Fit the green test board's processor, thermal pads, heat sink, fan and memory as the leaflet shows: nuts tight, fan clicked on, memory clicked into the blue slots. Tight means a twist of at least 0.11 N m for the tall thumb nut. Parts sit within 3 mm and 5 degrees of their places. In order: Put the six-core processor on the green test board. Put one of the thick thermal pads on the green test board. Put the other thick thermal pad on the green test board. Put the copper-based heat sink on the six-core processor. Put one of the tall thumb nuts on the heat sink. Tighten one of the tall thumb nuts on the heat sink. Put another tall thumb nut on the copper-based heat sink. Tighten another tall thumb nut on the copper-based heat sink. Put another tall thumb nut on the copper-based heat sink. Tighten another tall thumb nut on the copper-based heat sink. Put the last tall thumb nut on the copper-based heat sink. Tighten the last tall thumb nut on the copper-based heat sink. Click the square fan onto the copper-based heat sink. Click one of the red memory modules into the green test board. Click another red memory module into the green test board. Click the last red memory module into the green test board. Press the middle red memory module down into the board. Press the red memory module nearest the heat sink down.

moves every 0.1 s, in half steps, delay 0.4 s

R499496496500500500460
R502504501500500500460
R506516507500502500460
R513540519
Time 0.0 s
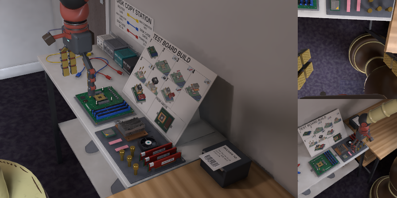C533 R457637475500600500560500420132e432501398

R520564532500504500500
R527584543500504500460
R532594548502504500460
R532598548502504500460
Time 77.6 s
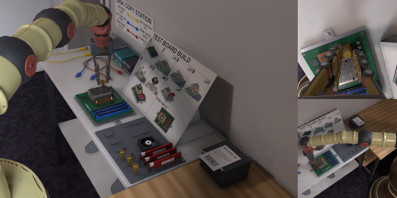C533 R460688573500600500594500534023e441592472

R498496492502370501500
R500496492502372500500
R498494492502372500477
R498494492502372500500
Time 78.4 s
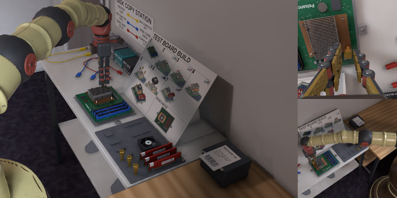C533 R460688573500600501447500585023e441591472

R500494492
hold
hold
hold
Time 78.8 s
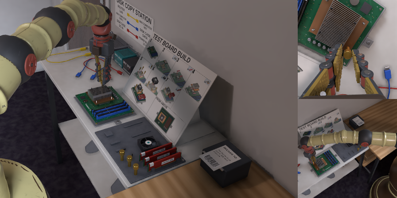C533 R460688573500600500409500542017e441591472

R500494492500546500500
R500494492500592500500
R500494492500618500500
R500494492500620500500
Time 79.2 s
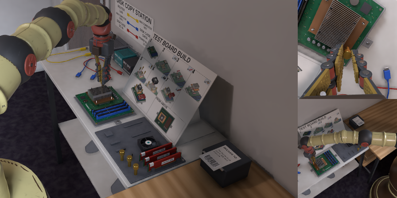C533 R460688573500600500409500542016e441592472

R500494492500622498500
R500494490500622498500
R500494490500622500500
R500494490500620500500
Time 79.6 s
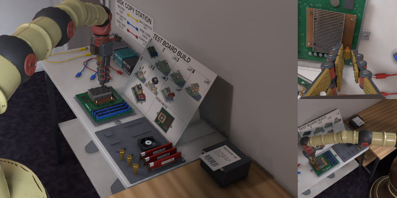C533 R460688573500600501440499580016e441591472

R500494490498620500500
R500494490498622500500
R500494490498622500500
R499494488500622498500
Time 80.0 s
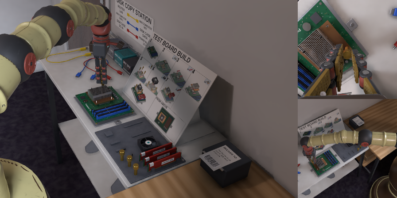C533 R460688573500600501519499598016e441591472

R499494488500620498500
R499494488498620500500
R499494488498620500500
R497492488500622500500
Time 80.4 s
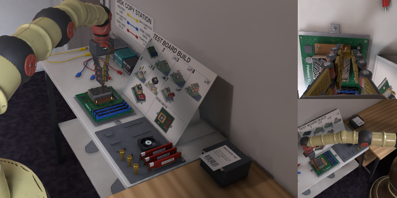C533 R460688574500600500585500552016e441592472

R497492488500620500500
R497492488500620500500
R498492490498620500500
R498492490500622500500
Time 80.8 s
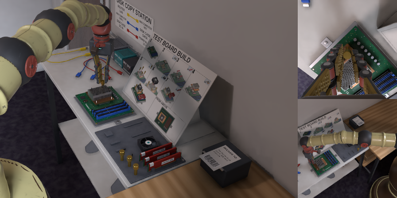C533 R460688573500600499596500472016e441593472

R498492490500620500500
R498492490500618498500
R498492490500608500500
R498492490500598500500
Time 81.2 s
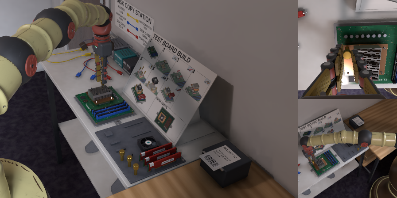C533 R461688573500600499544500410016e442593472

R498492490500584500500
R498492492500572500500
R498492492500558500500
R498492492500550500500
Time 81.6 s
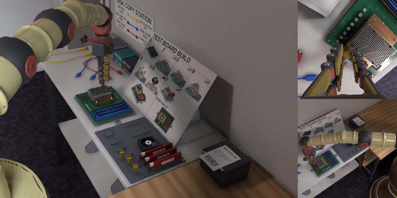C533 R460688573499600500466500406016e442592472

R498492492500546500500
R500492492500542500500
R500494490500534500500
R500494490500524500500
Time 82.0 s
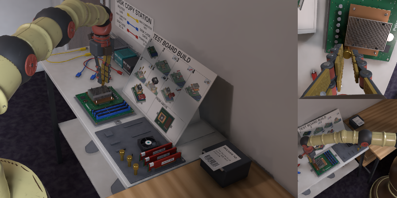C533 R460688573499600500425499434016e442592472

R500494490500518500500
R500494490500516500500
R500494490500516498500
R500494490500516498500
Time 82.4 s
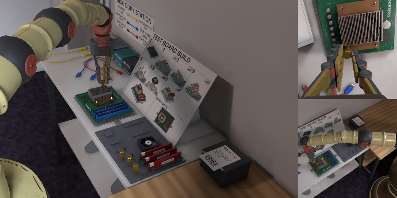C533 R460688573499600500409499458015e442592472

R500494490500516500500
R500494490500516500500
R500494490500516500500
R500494490500516498500
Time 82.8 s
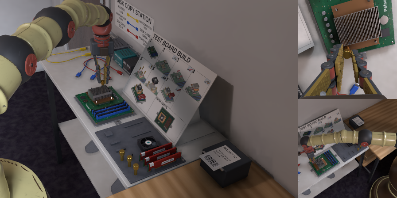C533 R460688573499600500405499468015e442591472

R500494490500516500500
R500494490500514500500
R500494490500510500500
hold
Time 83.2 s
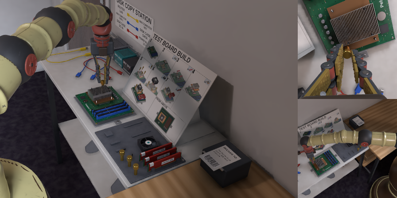C533 R460688573499600500403499478015e442591472

hold
R500494490500500498510
R500494490500500498508
hold
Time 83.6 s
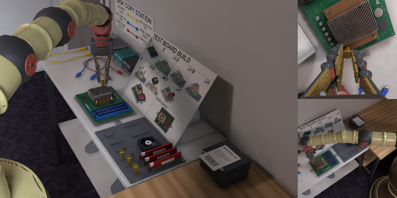C533 R460688573499600501401499486016e442591472

hold
hold
hold
R496494493
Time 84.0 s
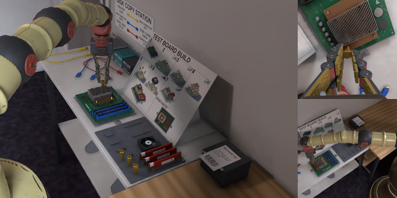C533 R460688573499600500401499487016e442592472

R498482492
R499470488500498500500
R506462468502486500500
R511464446502474500500
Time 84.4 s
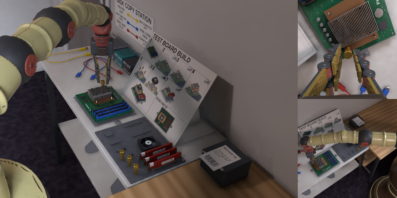C533 R461688573500600500401500487024e442592472

R520474421500460500500
R526488403500450500500
R530500390498442500500
R529500384498438500500
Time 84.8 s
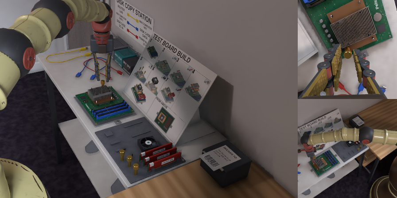C533 R461684570500600501402500481024e442585471

R531502381498436500500
R531502381498436500500
R531502383498438500500
R531502383498438500500
